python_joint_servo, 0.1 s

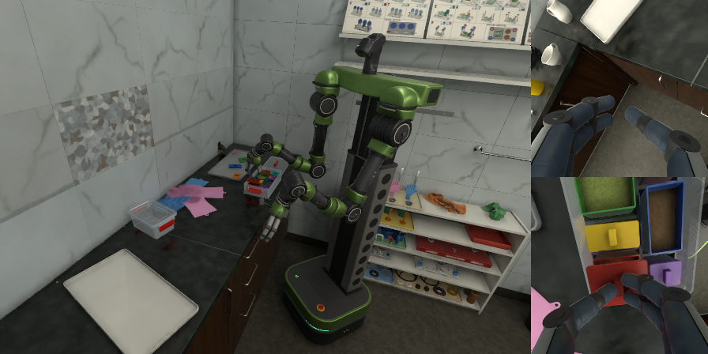R joints 15 -7 132 -19 -91 -153, 409 -343 103, -1 3 -100, -66 75 3, 5, tips 0 -11 145, 12 10 147, -12 11 146. L joints 0 15 113 19 -109 64, 628 224 167, 61 28 -74, -26 -81 -52, 12, tips 0 15 145, 12 -14 147, -12 -14 146. Torso joints 659. Base. Camera 1040 962 866, -42 -78 -46, -89 45 6
right.servo_j([0.262, -0.130, 2.309, -0.340, -1.586, -2.663])
right.gripper.move(0.005)
right.move_thumb(0.000, -0.011, 0.145)
right.move_index(0.012, 0.010, 0.147)
right.move_middle(-0.012, 0.011, 0.146)
left.servo_j([-0.004, 0.266, 1.971, 0.330, -1.896, 1.118])
left.gripper.move(0.012)
left.move_thumb(0.000, 0.015, 0.145)
left.move_index(0.012, -0.014, 0.147)
left.move_middle(-0.012, -0.014, 0.146)
torso.move(0.659)
base.move(0.000, 0.000, 0.000)

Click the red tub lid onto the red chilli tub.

right.servo_j([0.250, -0.128, 2.293, -0.358, -1.588, -2.661])
right.gripper.move(0.000)
right.move_thumb(0.000, -0.002, 0.141)
right.move_index(0.012, 0.001, 0.143)
right.move_middle(-0.012, 0.004, 0.143)
left.move_thumb(0.000, 0.016, 0.145)
